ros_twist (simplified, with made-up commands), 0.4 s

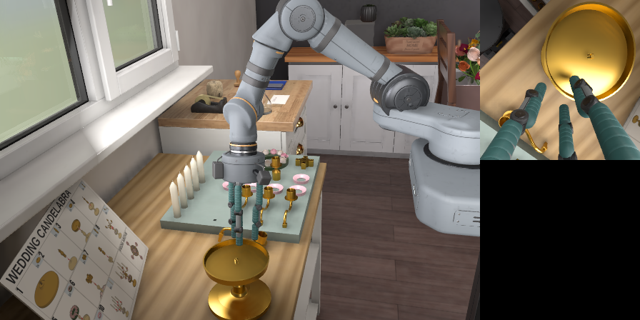R 528 103 131, 0 26 -96, 1 96 26, 43. Camera 263 933 746, 27 -86 -43, -96 -27 -7

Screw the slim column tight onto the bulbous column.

twist: {linear: {x: 0.025, y: -0.147, z: 0.056}, angular: {x: -0.07, y: -0.10, z: 0.38}}
gripper: {position: 0.043}
